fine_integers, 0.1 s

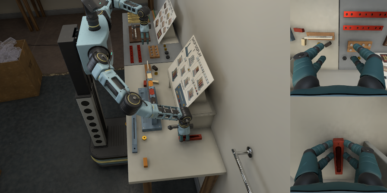R 511 -445 26, 5 0 -100, 3 100 0, 21, tips 19 -19 130, 19 18 130, -19 18 130, -19 -19 130. L 354 319 240, -1 0 -100, 0 100 0, 69, tips 18 43 131, 19 -43 131, -19 -43 131, -19 43 131. Base. Camera 261 -1155 1180, 3 68 -73, 100 -9 -4
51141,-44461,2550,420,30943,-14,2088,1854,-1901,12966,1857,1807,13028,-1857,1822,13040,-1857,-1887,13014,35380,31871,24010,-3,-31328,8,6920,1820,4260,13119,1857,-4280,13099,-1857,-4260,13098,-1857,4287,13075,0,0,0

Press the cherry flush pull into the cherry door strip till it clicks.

51112,-44465,3109,423,30949,-15,600,1854,-367,12315,1857,-748,11805,-1857,-746,11800,-1857,653,11862,35389,31869,24007,-2,-31334,14,6912,1824,4330,13119,1857,-4270,13097,-1857,-4246,13097,-1857,4345,13071,3,-2,2
